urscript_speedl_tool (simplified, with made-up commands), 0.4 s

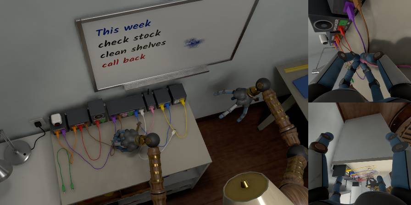R 532 1660 870, -50 86 -6, -52 -36 -77, 195, tips 0 -110 179, 109 0 179, 0 109 179, -109 0 179. L -158 1703 650, -76 62 22, 61 55 56, 9, tips 0 16 179, 12 1 174, 0 -12 175, -17 -6 178. Base. Camera 1755, 4 88 47, 100 -4 0

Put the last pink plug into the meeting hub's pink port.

right: speedl(in_tool([0.000, 0.000, 0.000, 0.00, 0.00, 0.00]), a=5)
right: rq_move(0)
right: set_thumb([0.000, 0.000, 0.000])
right: set_index([0.000, 0.000, 0.000])
right: set_middle([0.000, 0.000, 0.000])
right: set_ring([0.000, 0.000, 0.000])
left: speedl(in_tool([0.005, -0.003, -0.004, 0.00, 0.00, 0.00]), a=5)
left: rq_move(244)
left: set_thumb([0.000, 0.005, 0.005])
left: set_index([0.013, -0.001, 0.009])
left: set_middle([-0.002, -0.012, 0.008])
left: set_ring([-0.008, 0.000, 0.006])
set_base([0.000, 0.000, 0.000])
